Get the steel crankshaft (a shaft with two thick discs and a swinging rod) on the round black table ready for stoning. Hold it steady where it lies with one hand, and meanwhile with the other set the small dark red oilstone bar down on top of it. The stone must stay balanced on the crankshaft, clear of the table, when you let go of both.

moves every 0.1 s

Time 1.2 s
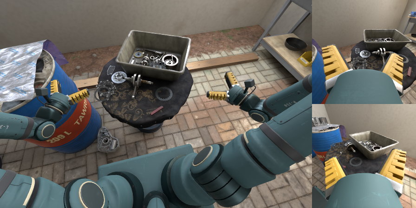C559 R567613345432507573571481568087e594528290 L415609338523507597596517476087e402526262

hold
R497501501 L503502501
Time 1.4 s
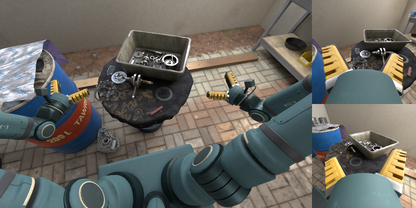C559 R567613345432507573571481567087e594528290 L415609338523507597596517476087e402526262

R491503503500499499460 L509505504499501501460
R481506507499498497460 L519510508496503501460
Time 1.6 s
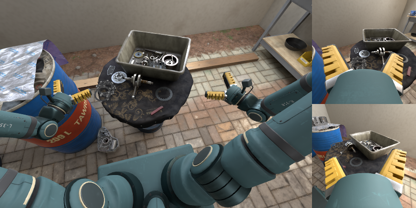C559 R565614346432508573570480568087e594528291 L418610339524508597595517475083e402526264

R471509510498498495460 L530515512494504502460
R463511513497497492500 L539519514492506504469
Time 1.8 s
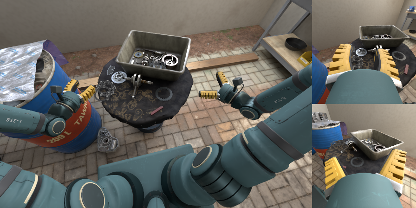C559 R560616348431511572569479569087e592528293 L424613341526512596594517472051e403527268

R458513515496496490500 L542521514489507505500
R456514515495495489500 L544522511487508505500
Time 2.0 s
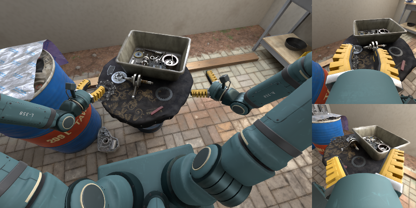C559 R548619352430520568564475573076e590528296 L435619345532523592591518464044e405528272

R455514515495494488460 L546523509487510505500
R456513515495494487474 L545523506486510506500
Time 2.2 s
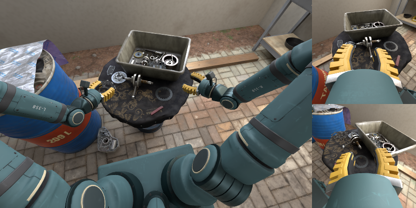C559 R538622355429529564558472577042e587528299 L445624347538533586587518455044e408529278

R456514515495494486500 L545522503486510506500
R457515515495494486500 L544520499486510506500
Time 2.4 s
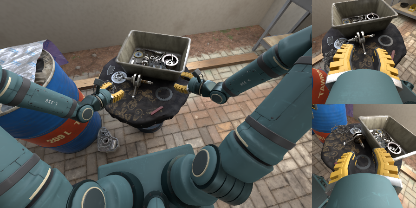C559 R528626359429538559551470580040e583528303 L455629347542544579583517447044e412529282

R457515516494493486500 L543520496485510506500
R458516518494494487500 L542522494486510506500
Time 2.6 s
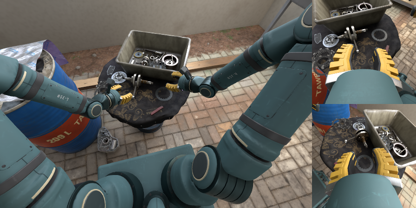C559 R519629362431548554543468584040e578529308 L465633346546554571578514439044e417529287

R460518519495494487500 L542523493486510505500
R463521520495494487500 L542525494486510505500
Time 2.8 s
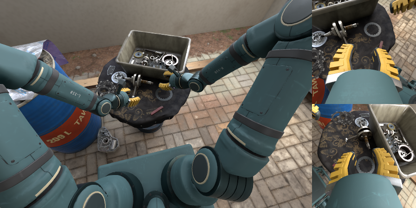C559 R512632366433555550538468587040e573531314 L471637345548561563574511434044e422530291

R464523522496494488500 L543528495487510506500
R468525524496495489500 L540531497488509505500e540513529
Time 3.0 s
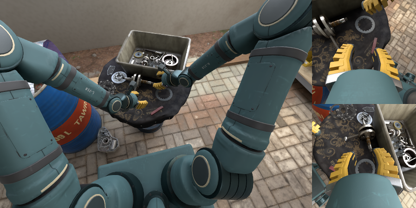C559 R502639372437564544529468590040e567534320 L483645344550570551567506426044e429532298

R471528526496496490500 L538534499489508504500e545516529
R478527524497497493500 L532534502491506504500e542519526
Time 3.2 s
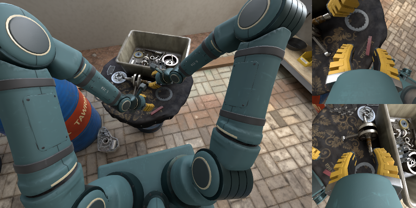C559 R498643376439568541525468591040e560538326 L489651344550574544563503423044e439536304

R484524522498498495500 L527532503493504503500e537520523
R491518516 L519524503e526517516
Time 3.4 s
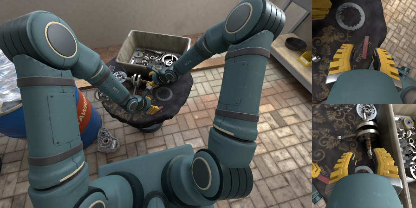C559 R493650382442572538522469593040e557544331 L497659344550578537560500420044e447541309

R494513511 L513517502499501501500e517513511
R497507506 L507509501
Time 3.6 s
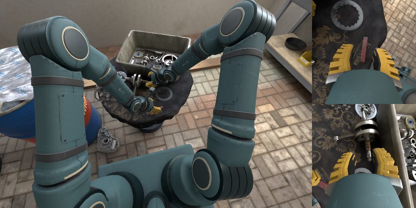C559 R492652383442572538522469593040e556547333 L499662345549579537560500420044e451544312

R499502503 L503504501
hold
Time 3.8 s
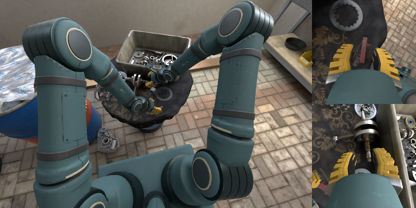C559 R492653384442572538522469592040e555548334 L499663345549579537560500420044e452545312

hold
hold
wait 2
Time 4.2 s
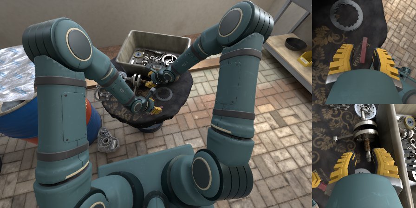C559 R492653384442572538522469592040e555548334 L499663345549579537560500420044e452545312

R501505504 L501504500
R501511508 L502509500
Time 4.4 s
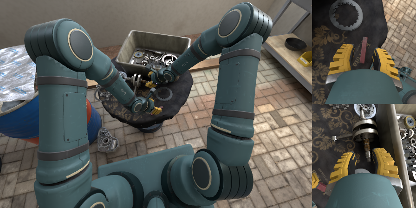C559 R492654386442572538522469592040e556548335 L500664345549579537560500420044e453545313

R501519513500499500500 L504516501
R500526517e508531515 L505522501500501500500
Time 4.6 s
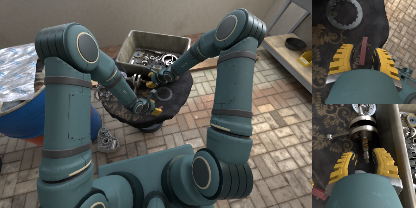C559 R492659389442572538522469593040e556553337 L501668345550579537560500420044e454548315

R500528515500499500500 L505522502
R498525511 L504517503
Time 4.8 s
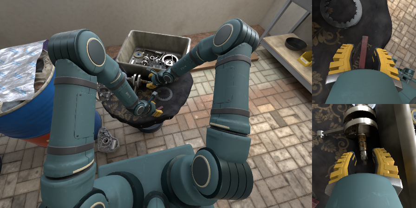C559 R492665392441572537521469593040e558560340 L502673346550579536559500419044e456552317

R497517506 L502512501
R497511503500500500469 L501507500500500500465
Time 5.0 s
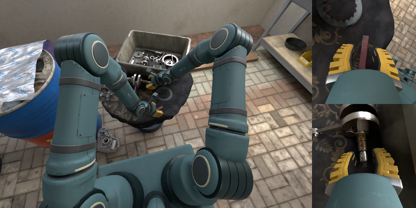C559 R491669393441572537521469593040e557564342 L502675346550579536559500419044e457555319

R498506501 L501504500
hold
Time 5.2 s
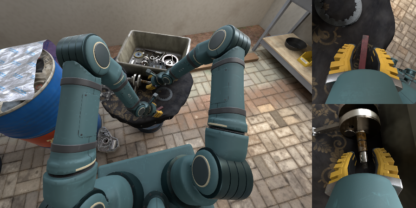C559 R491670393441572537521469593040e557566342 L502676346550579536559500419028e458556319

R500501500
L500500500
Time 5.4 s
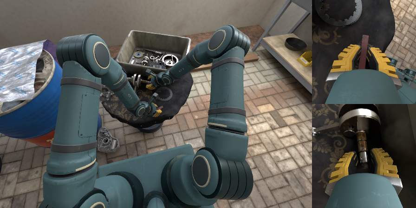C559 R491670393441572537521469593022e556566343 L502676346550579536559500419014e458556319

R500500500
hold
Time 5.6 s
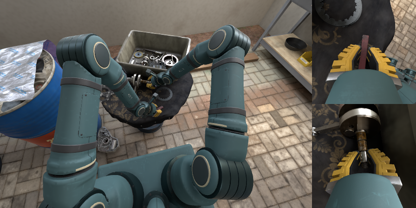C559 R491670393441572537521469593015e556566343 L502676346550579536559500419014e458556319

L500500500500500500496
hold
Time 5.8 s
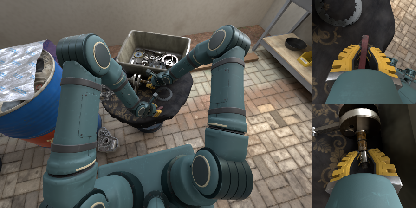C559 R491670393441572537521469593015e556566343 L502676346550579536559500419014e458556319

hold
hold
hold
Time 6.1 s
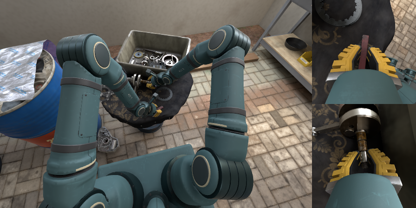C559 R491670393441572537521469593015e556566343 L502676346550579536559500419014e458556319

hold
hold
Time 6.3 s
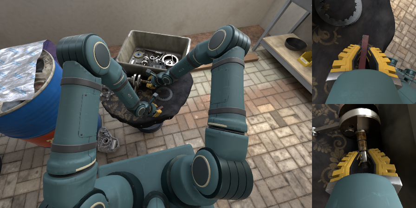C559 R491670393441572537521469593015e556566343 L502676346550579536559500419014e458556319

L498495503
L495488506500499500500
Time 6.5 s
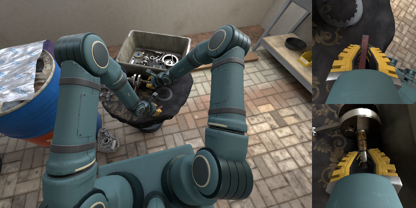C559 R491670393441572537521469593015e556566343 L502674347550579537559500419014e457555319

L489478511500497500500
L484470517500493500500
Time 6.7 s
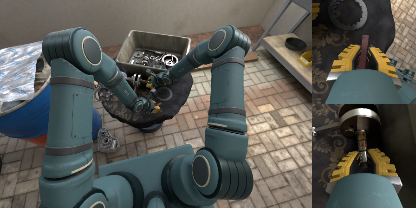C559 R491670393441572537521469593015e556566343 L499669350548579538562500422014e454551317

L479468522500489500500e489475484
L475470526500485500500e498475483
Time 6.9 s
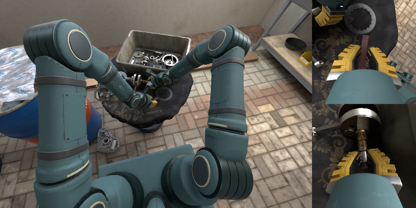C559 R491670393441572537521469593015e556566343 L494662355544579543569500428014e452546313

L474475528500483500500e505480486
L474480529500482500500e511485489
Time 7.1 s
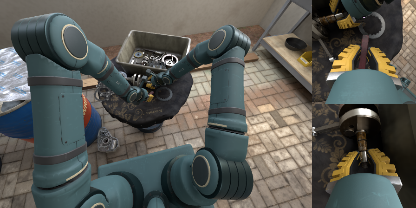C559 R491670393441572537521469593015e556566343 L488657361539579548578500438014e452541310

L472484531500482500500e515490492
L471488531500482500500e514495496
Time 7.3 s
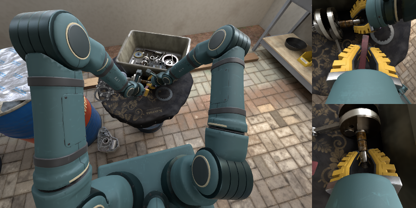C559 R491670393441572537521469593015e556566343 L482653368532579553586499449014e455539308

L470490533500483500500e508499499
L469491534500484501500e504502501
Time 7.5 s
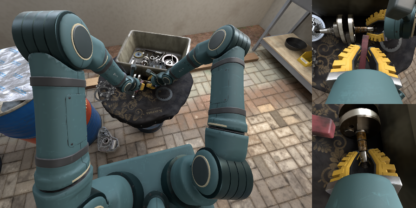C559 R491670393441572537521469593015e556566343 L475651376525579556592499461014e456538308

L472492530500488501500e495503503
L476492525500493500500e486504504
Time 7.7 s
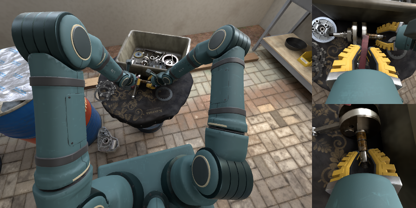C559 R491670393441572537521469593015e556566342 L469650382520579558595500468014e455539308

L482495518501497500500e484504503
L489497511
